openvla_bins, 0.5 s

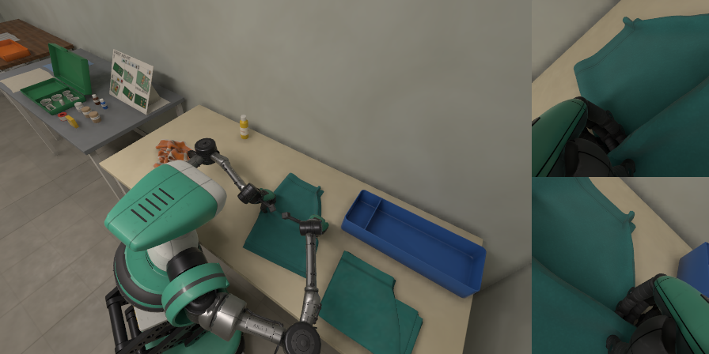R 186 232 1071, -2 68 73, 51 -63 59, 15, tips 16 35 122, 21 63 124, 4 66 124, -13 64 122, -28 66 110. L 8 144 1150, -1 69 73, -62 56 -54, 15, tips 16 -34 122, 21 -63 124, 4 -65 124, -13 -63 122, -28 -64 109. Base. Camera 1761, 1 -68 -74

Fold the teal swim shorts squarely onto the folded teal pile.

128 128 127 128 128 128 128 128 117 129 128 137 128 128 134 128 128 133 128 129 133 127 128 128 128 128 128 128 125 127 137 129 128 119 129 128 122 128 128 122 128 128 122 128 128 128 128
